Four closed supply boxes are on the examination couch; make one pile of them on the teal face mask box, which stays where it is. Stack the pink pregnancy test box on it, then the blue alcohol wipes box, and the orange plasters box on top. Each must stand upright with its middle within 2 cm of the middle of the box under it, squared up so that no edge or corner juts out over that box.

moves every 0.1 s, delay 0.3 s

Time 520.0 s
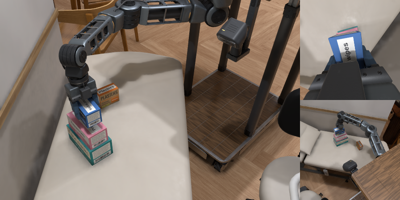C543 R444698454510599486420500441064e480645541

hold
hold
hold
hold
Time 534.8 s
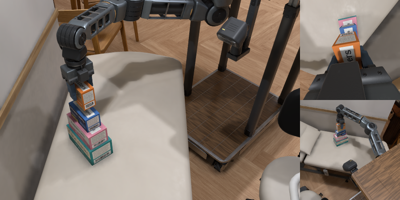C543 R442680459500600498423499436053e483635538

R500508500e500501498
R500508500
R500506500
R500505501
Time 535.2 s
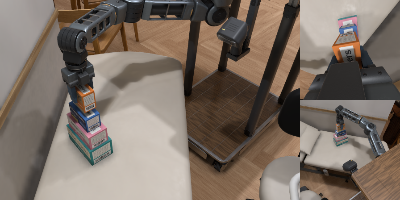C543 R442683458500600500423500436053e483636537

R501504501
hold
hold
hold
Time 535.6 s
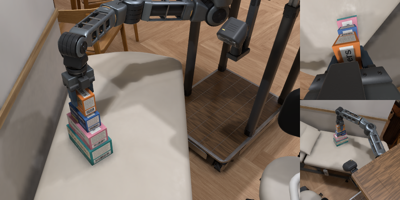C543 R441687458500600500423500436053e482637537

hold
R500499501
R500500501
R501501501
hold
R501501500501500500500
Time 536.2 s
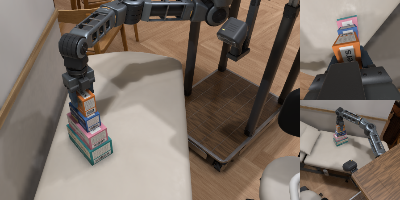C543 R442688458500600500423500436053e482638537

hold
R501498501500500500500
hold
hold
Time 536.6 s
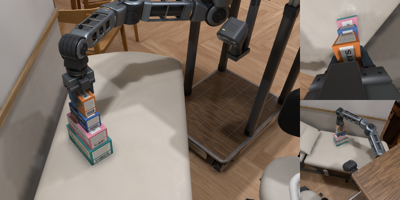C543 R442689458500600500423500437053e482638537

hold
hold
hold
R500498500500500501525
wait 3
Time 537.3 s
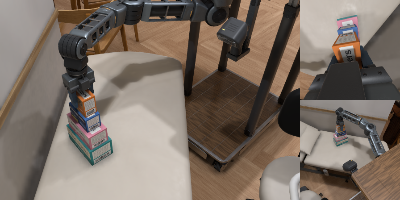C543 R442688458500600500423500437053e482638537

hold
hold
hold
hold
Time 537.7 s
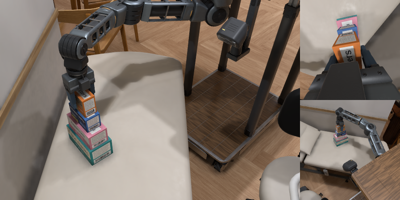C543 R441688458500600500423500437069e482638537

R501496501
R501488501
R501477500
R501465500
R501455500
